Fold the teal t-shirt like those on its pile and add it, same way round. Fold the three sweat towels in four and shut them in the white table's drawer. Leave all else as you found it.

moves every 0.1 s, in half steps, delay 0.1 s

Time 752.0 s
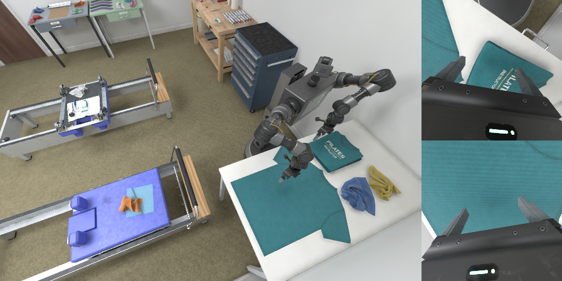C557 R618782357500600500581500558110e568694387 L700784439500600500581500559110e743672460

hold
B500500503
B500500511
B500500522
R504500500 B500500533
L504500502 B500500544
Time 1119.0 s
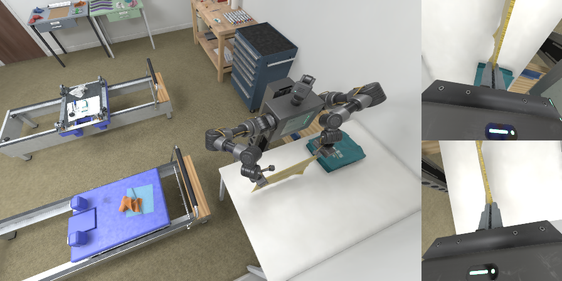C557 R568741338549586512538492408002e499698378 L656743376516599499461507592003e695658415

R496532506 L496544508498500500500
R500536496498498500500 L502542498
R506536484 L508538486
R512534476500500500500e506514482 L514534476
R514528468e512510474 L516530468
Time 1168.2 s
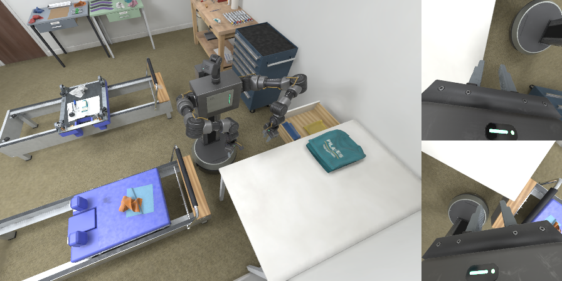C557 R529788404505599487453491412037e471696398 L596780431490599496462500593033e638695483

R492496504 B465502462
B456502455
R498496504 B449503448
B443503439
L500500502 B439504433
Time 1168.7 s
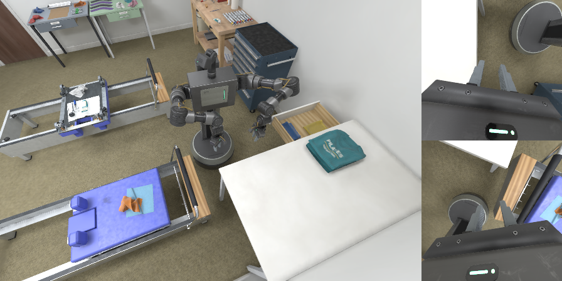C557 R502788419503599486438491422037e444696424 L572779434489599498479500598033e623695477

B435504428
R496498504 L496498502 B434504425
B434504425
B435504425
B437504428
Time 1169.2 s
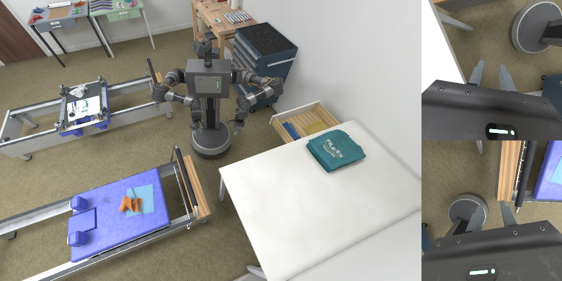C557 R464788456499599486419491442037e410696476 L536779450489599501507500600033e597695477

R502500498 B440503431
B447503438
B453502444
L504502496 B460501453
R502502496 B468501465
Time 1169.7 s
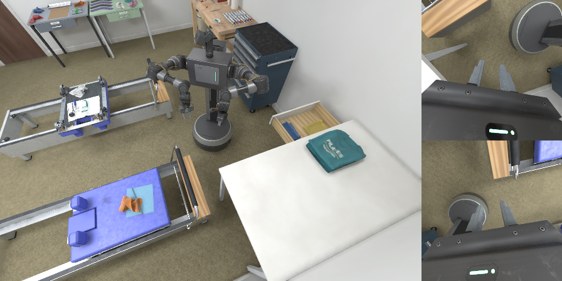C557 R441788496496599486407491464037e393696529 L509779472490599503532500595033e575695483

B478500475
R502500496 L502502498 B488500487
R502502494 B497500493
B505500488
B510500477
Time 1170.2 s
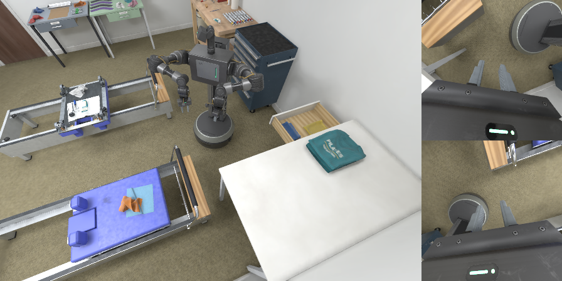C557 R437788510495599487404491472037e392696547 L503779482490599504539501592033e569695487

B514499463
B519499452
R494500502 L494498502 B523499443
B526498436
B529498428
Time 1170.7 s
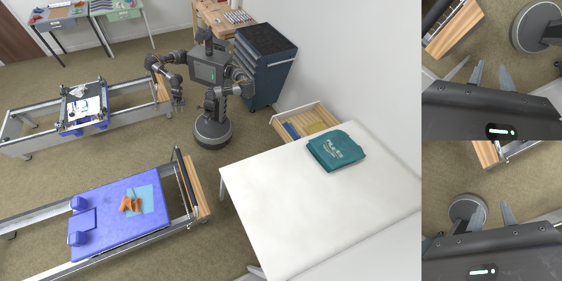C557 R421788511493599488402491484037e380696553 L483779475490599505550500586033e549695472

L498500500 B532497422
B534497419
R498500502500502500500 B536497416
B535497418
B534497419
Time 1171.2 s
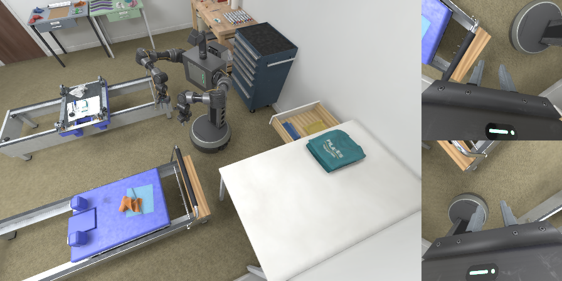C557 R387788522490599490401491512037e359696574 L436779470492599508572500569033e499695450

B533497421
B531497427
R500500502 B529497434
B525498444
B521498453
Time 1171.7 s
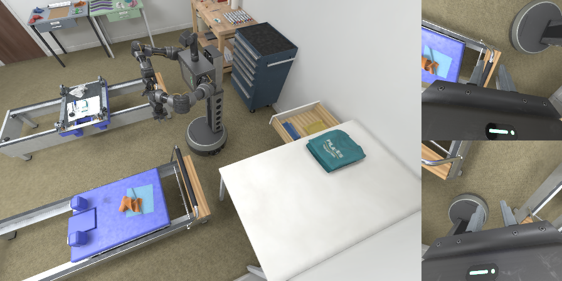C557 R357788543488599493408491539037e345696600 L390780479495599510588500547033e446695442

R504498498 B516498463
L506498500 B512499474
R504498498500498500500 B507499486
L504498496
hold
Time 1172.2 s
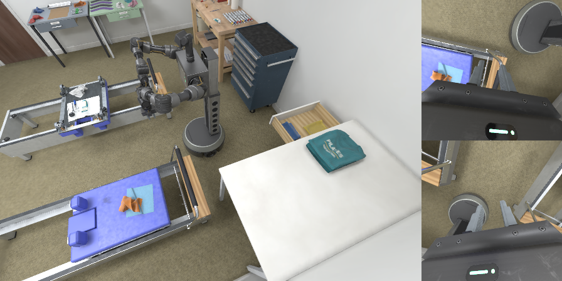C557 R345788554487599495414491549037e341696612 L371780486496599510593500536033e421695443

hold
hold
hold
hold
hold
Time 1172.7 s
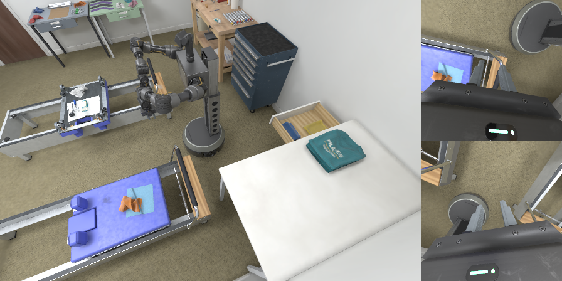C557 R346788554487599495413491549037e341696612 L371779486496599510593500536033e421695443

hold
B503500499
B512500498
B526500495
B541500495
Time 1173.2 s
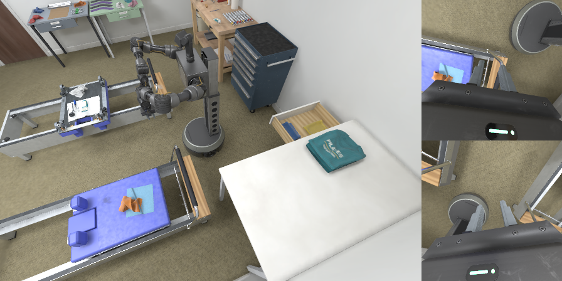C557 R345788554487599495414491550037e339696612 L369779486496599510594501535033e418695443

B552500495
B559500492
B562500490
B560500490
B555500490
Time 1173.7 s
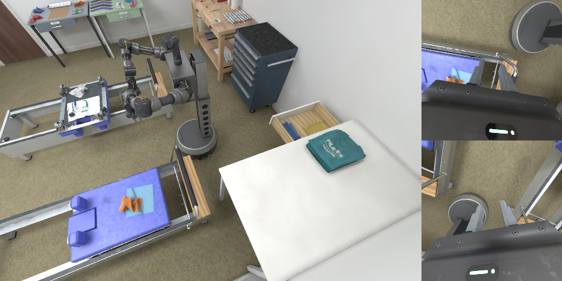C557 R317788549487599496416491553037e315696608 L340780480496599510595500532033e388695435

B546500490
B534500493
B518500496
B508500499
B510500498
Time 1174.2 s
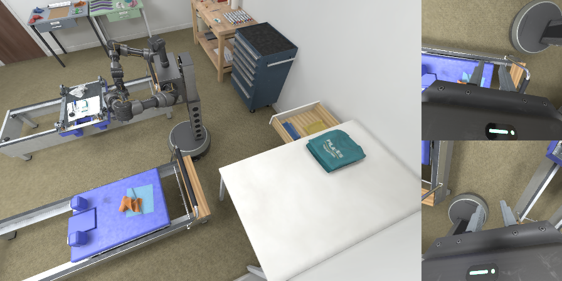C557 R295789546487599496417492555037e296696604 L316780477497599511596500529033e365695430

B520500498
B532500499
B543501500
B552501501
B559501500
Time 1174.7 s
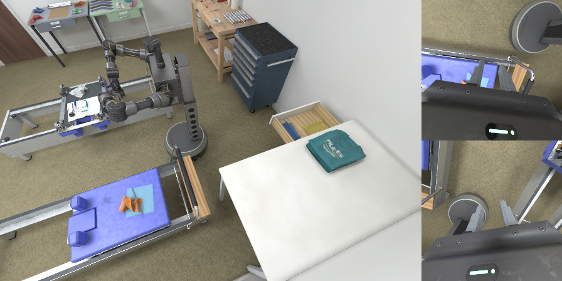C557 R285788543487599496417491555037e284696601 L305779474496599510596500529033e352695427

B563500499
B568500498
B570500499
B569500500
B566500500
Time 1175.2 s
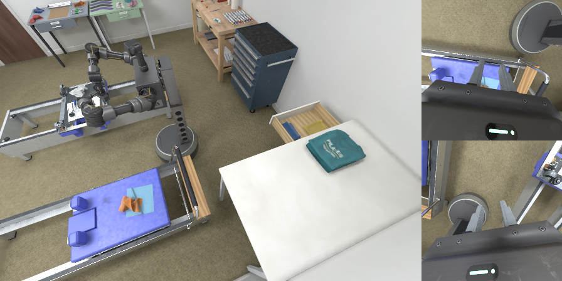C557 R252788533487599496417491555037e252696592 L273779464497599510596500529033e320695417

B561500500
B556500500
B548500500
B538500500
B529500500
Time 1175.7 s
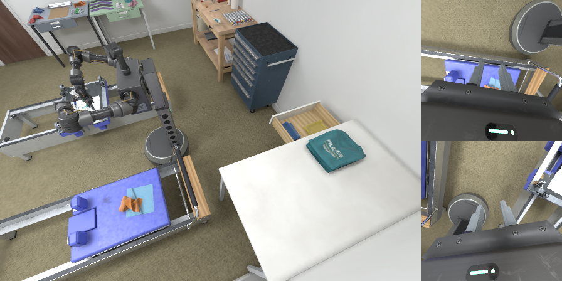C557 R222788524487599496417491555037e222696583 L243780455497599510596500529033e290695408

B518500500
B508500501
B509500504
B519501509
B534501515
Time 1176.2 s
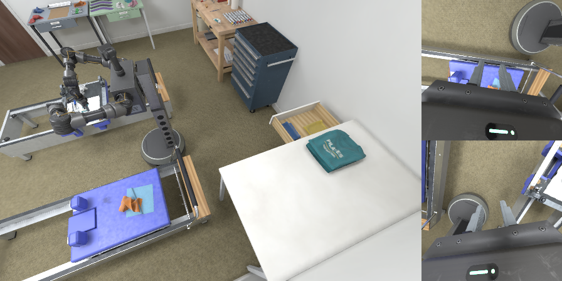C557 R214788521487599496417491555037e213696579 L235779452497599510596500529033e282695405

B546501520
B555501524
B561502529
R502498498 B564502531
R504498498 L504498498 B566502531
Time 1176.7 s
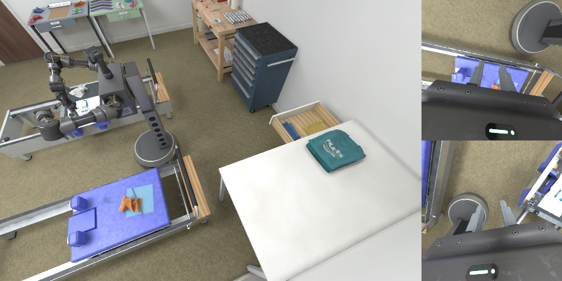C557 R192788504487599495413491548037e187696562 L218780436496599510593500537033e270695394

B563502529
B559502527
B551502523
B540501518
R504496504 L506496504 B528501512
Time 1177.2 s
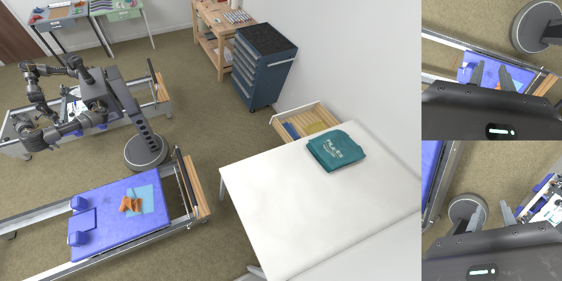C557 R167789478488599494408491539037e156696535 L200780414495599510589500546033e256695377

B514501505
L504496506 B504501506
B500501515
B500501531
R504500496 B500501546
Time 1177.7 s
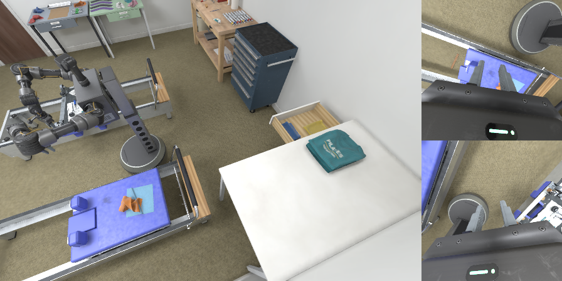C557 R162788471488599493407491536037e149696527 L198779408495599509587500549033e254695373

L502504492 B500501558
R502500496 B500501567
R502498500 L504498500 B500501574
B499501576
B499501575
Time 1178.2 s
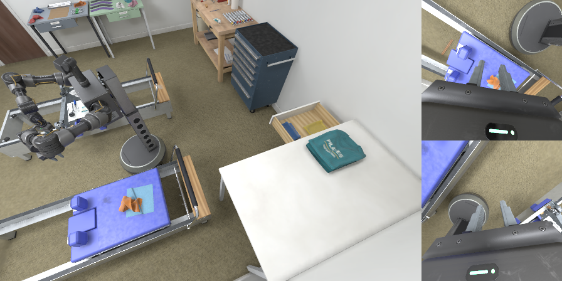C557 R175788447490599491402491515037e150696500 L223779393493599508575500567033e285695371

B500501571
B500501566
B500501555
B499501543
B499501529
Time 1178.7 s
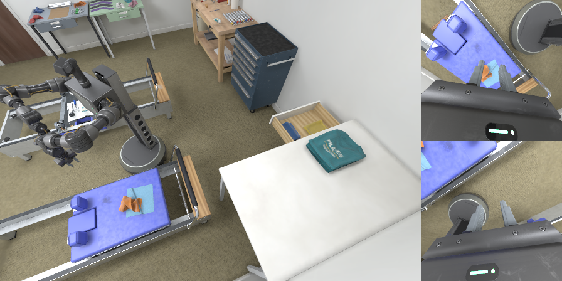C557 R195788424492599489401491491037e158696469 L255780384491599506556500583033e321695377

L496500502 B499501514
R496500504 L494500502
R496500502
hold
hold
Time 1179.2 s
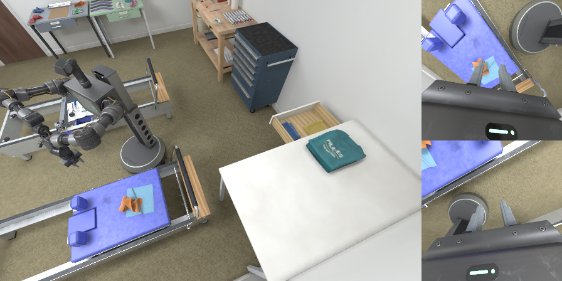C557 R200788421493599488402491485037e160696463 L262779383490599505551500586033e328695380

hold
hold
R500506500 L500506500
R498514500e500514500 L498514500e500514500
R500522500e500524502 L500522500e500524500
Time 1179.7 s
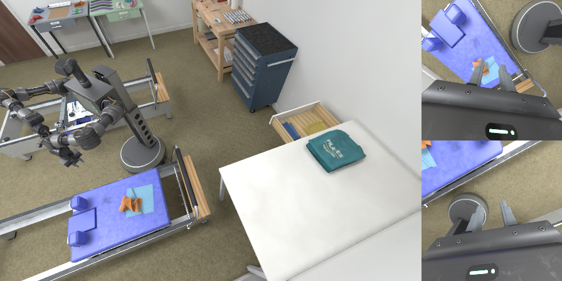C557 R200788421493599488401491485037e160697463 L262780383490599505551500586033e328695380

R500530500e500530502 L500528500e500530502
R500536500e500536500 L500536500e500536500
R500544502e500542498 L500544502e500542498
R500550500e500548496 L500552502e500548496
R500548500e500546498 L500548500e500546498
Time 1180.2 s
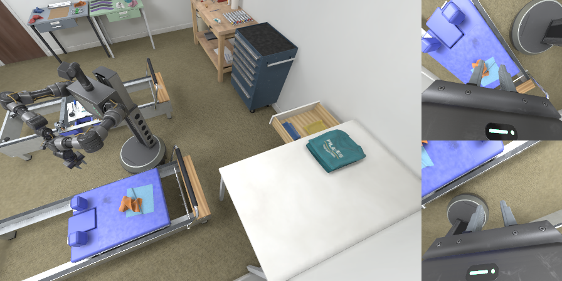C557 R200797421493599488401491485037e160705463 L262789383491599505552500586033e328704380

R500544500e500546500 L500544498e500544500
R500546502e500546500 L500544500e500546500
R500544500e500544500 L500544500e500544500
R500542500e500544500 L500544500e500542500
R500540500e500542500 L500540500e500542500
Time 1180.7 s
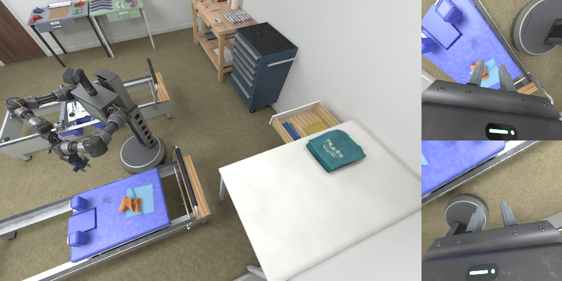C557 R200810421493599488401491485037e160717463 L262801383491599505552500586033e328716380

R500538502e500540500 L500538502e500540500
R500538500e500538500 L500536502e500538500
R500538500e500538500 L500538500e500538500
R500540500e500538500 L500540500e500538500
R500538500e500538500 L500540500e500538500
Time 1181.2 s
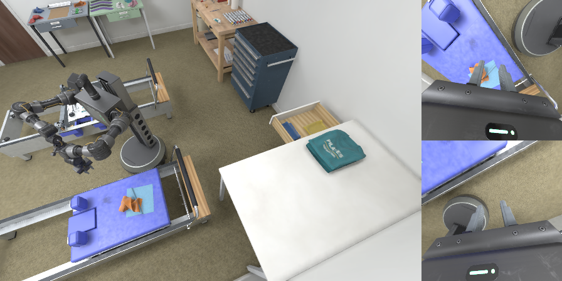C557 R200820421493599488401491485037e160728463 L262811383490599505552500586033e328726380

R500540500e500540500 L500540500e500540500
R500540502e500540500 L500538500e500542500
R500540502e500540500 L500540500e500540500
R500538500e500540500 L500540500e500540500
R500540500e500542500 L500540500e500540500
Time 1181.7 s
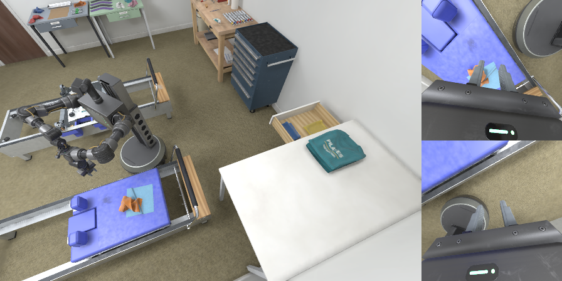C557 R200831421493599488401491485037e160738463 L262822383491599505551500586033e328736380

R500540500e500540500 L500538500e500540500
R500540500e500540500 L500538500e500540500
R500538500e500538500 L500538500e500538500
R500536500e500538500 L500538502e500538500
R500536500e500538500 L500536502e500538500
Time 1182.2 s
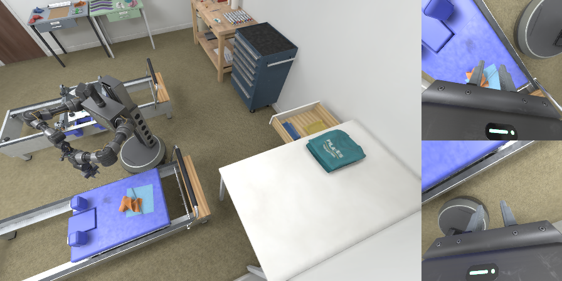C557 R200841421493599488401491485037e160749463 L262832383491599505551500586033e328747380

R500536500e500538500 L500536500e500538502
R500538500e502538500 L500538500e500538502
R500542500e500542500 L500542500e500542500
R500542502e500542500 L500542500e500542500
R500540500e500540500 L500540500e500542500
